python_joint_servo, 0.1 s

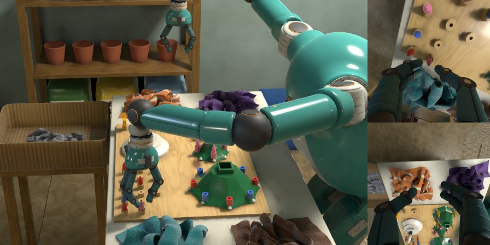R joints 117 105 -76 100 107 -98 -157, 462 -443 964, 0 0 -100, -100 -1 0, 47, tips 0 -32 145, 12 32 147, -12 31 147. L joints 112 62 -82 78 -92 90 -114, 615 277 819, 2 19 -98, -91 -41 -9, 23, tips 0 20 145, 12 -20 146, -12 -19 147. Torso joints 359. Base. Camera 631 1543 1714, -9 -88 -47, -100 9 1
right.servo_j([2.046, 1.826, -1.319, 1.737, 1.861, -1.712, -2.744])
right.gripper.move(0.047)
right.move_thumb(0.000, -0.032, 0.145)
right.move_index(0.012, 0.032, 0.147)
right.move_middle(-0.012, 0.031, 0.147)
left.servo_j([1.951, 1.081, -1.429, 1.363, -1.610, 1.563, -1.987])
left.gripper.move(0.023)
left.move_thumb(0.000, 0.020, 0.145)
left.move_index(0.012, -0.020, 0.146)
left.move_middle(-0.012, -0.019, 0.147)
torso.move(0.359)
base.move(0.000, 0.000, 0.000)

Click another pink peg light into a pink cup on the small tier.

right.move_middle(-0.012, 0.031, 0.146)
left.servo_j([1.931, 1.075, -1.433, 1.362, -1.622, 1.541, -1.981])
left.gripper.move(0.015)
left.move_thumb(0.000, 0.016, 0.145)
left.move_index(0.012, -0.015, 0.146)
left.move_middle(-0.012, -0.013, 0.147)
